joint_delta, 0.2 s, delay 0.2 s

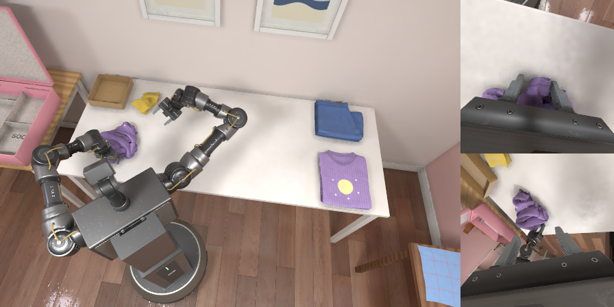R joints 144 80 -115 123 -66 29 30, 437 -367 1069, 35 54 -77, -78 -29 -56, 70. L joints 102 -8 -117 84 -61 12 139, 508 -38 813, 4 -3 -100, 70 71 0, 54. Torso joints 643. Base. Camera -491 -91 2344, 37 -31 -88, -59 -81 4

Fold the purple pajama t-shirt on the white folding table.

L500503501505503495498460 B500500500
